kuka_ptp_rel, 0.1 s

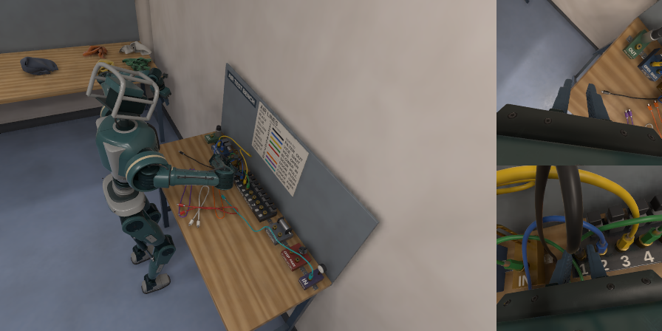R joints 87 28 -118 99 30 -60 102, 571 -119 63, 71 -2 -71, -4 -100 0, 27. L joints 131 91 -107 132 -90 103 -112, 333 382 284, 25 14 -96, 47 -88 -1, 27. Torso joints 465. Base. Camera -145 -1115 1344, 44 56 -70, 85 -51 13

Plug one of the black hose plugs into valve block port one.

R: PTP_REL {A1 0.27, A2 0.32, A3 0.08, A4 0.80, A5 0.06, A6 -0.45, A7 0.05}
R: GRIP(26.8)
